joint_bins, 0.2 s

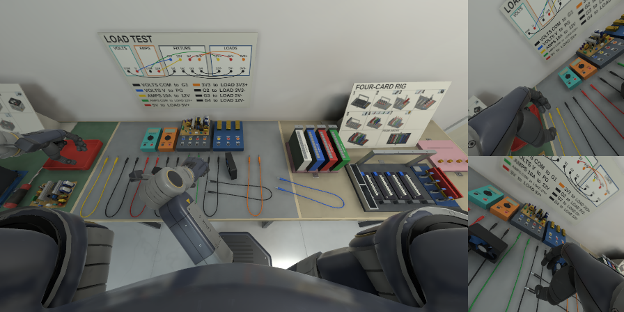R joints 74 -45 -124 91 -69 -88 45, 342 140 131, 3 -2 -100, 98 -18 3, 39, tips 15 18 124, 24 72 125, 6 73 125, -10 40 66, -21 39 59. L joints 103 71 -72 93 81 -73 -16, 388 530 208, 0 0 -100, -100 0 0, 37, tips 15 -21 124, 24 -73 125, 7 -73 125, -10 -40 66, -22 -39 60. Torso joints 619. Base. Head 0 57. Camera 102 3 646, 54 0 -84, 0 -100 0

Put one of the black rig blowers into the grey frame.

148 100 121 84 114 135 140 84 128 134 127 128 124 127 128 125 127 129 128 126 128 128 127 128 128 128 128 128 128 128 98 128 128 128 128 128 128 128 128 128 128 128 128 128 128 128 128 128 128 128 128 128
